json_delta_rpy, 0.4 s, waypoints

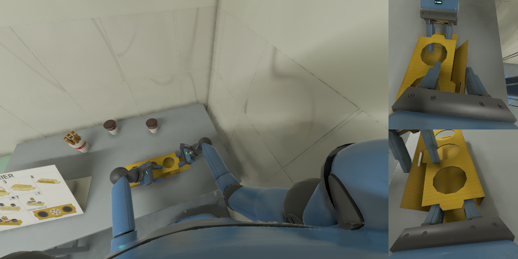R 472 14 870, -7 80 -60, 100 8 0, 43. L 409 94 915, 15 -70 -70, -99 -8 -13, 58. Base. Camera 98 -16 1693, 58 -13 -80, -22 -98 0

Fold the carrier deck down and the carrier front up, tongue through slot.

{"right": {"position": {"x": -2.1, "y": -0.4, "z": -10.1}, "rotation": {"roll": -1.1, "pitch": 0.3, "yaw": 0.1}}, "left": {"position": {"x": 9.5, "y": 0.4, "z": 0.1}, "rotation": {"roll": 0.0, "pitch": -0.3, "yaw": 0.3}, "grip": 0.61}, "base": {"forward": -0.2, "left": 0.0, "turn_left": 0.0}}
